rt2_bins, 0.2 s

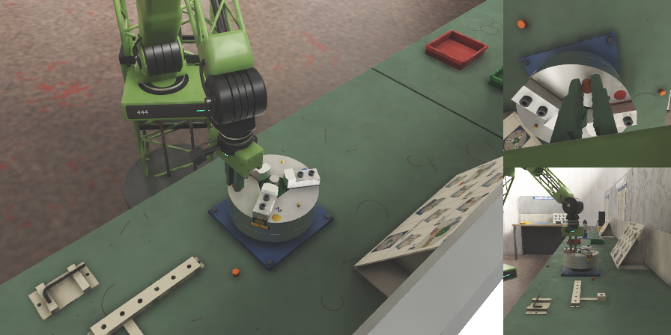R 731 213 127, 0 0 -100, -79 -61 0, 13. Base. Camera 1359 180 838, -69 7 -72, 8 100 2

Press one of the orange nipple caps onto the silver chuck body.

0 126 133 129 128 128 128 254 128 128 128
